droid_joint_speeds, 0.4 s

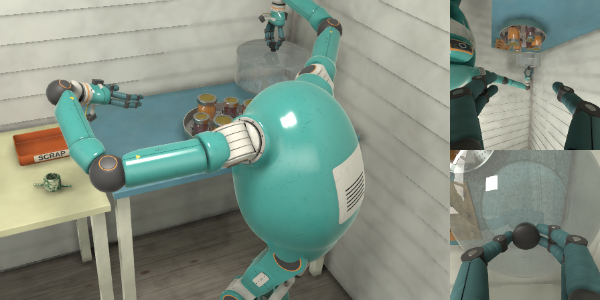R joints 77 97 -45 63 95 -105 17, 436 -625 247, 1 0 -100, 88 -47 1, 35, tips 0 -26 145, 12 26 146, -12 26 146. L joints 64 78 -26 90 -30 80 24, 467 210 323, -10 -93 -35, 99 -10 1, 91, tips 0 55 146, 12 -53 147, -12 -53 147. Torso joints 446. Base. Camera -568 1186 1058, 47 -69 -55, -81 -59 5

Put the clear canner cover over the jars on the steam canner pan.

[0.00, 0.00, 0.01, 0.00, 0.00, -0.01, 0.00, 0.84, 0.000, 0.000, 0.000, 0.000, 0.000, 0.000, 0.000, 0.000, 0.000, 0.01, -0.01, 0.01, -0.01, -0.01, 0.01, 0.02, 0.27, 0.000, 0.000, 0.000, 0.000, 0.000, 0.000, 0.000, 0.000, 0.000, -0.001, 0.000, 0.000, 0.000]
